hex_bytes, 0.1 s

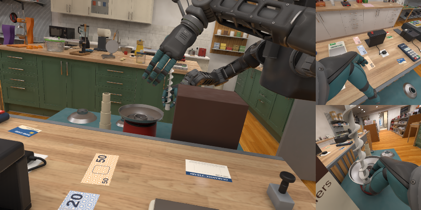R 87 320 968, -17 73 -67, -97 0 25, 10, tips 16 29 124, 15 62 125, 6 45 62, -10 44 56. L 1 88 603, -42 80 44, 28 -34 90, 96, tips 15 12 123, 21 -106 124, 4 -106 125, -13 -107 122. Base. Camera 523, 4 32 95, 99 -12 0

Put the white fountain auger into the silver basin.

800800800800800800FFF80080080080080080080080080080080080080080080080080080000080080080080080080080080080080080080095B7F8802
